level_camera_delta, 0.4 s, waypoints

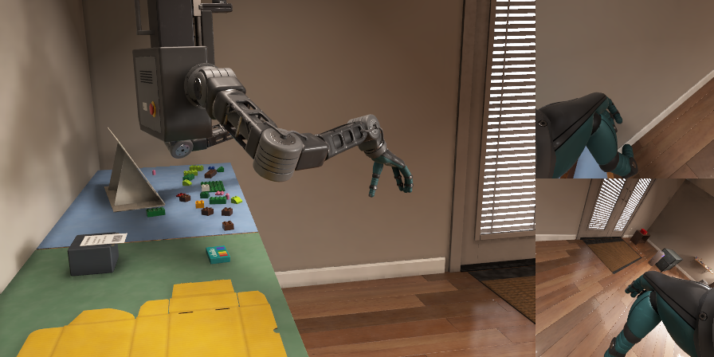R 346 406 1491, 0 100 0, 89 0 45, 96, tips 15 -12 123, 21 106 124, 4 106 125, -13 107 122. L -55 476 2340, 0 100 0, 3 0 -100, 26, tips 16 -18 106, 16 -75 108, 6 -44 75, -10 -40 66. Base. Camera 1334, -1 23 97, 100 3 0

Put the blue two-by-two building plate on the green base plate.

R500501500500500500500 L375506602501500500501t501500500i500500500m500501500r500500500 B500500500
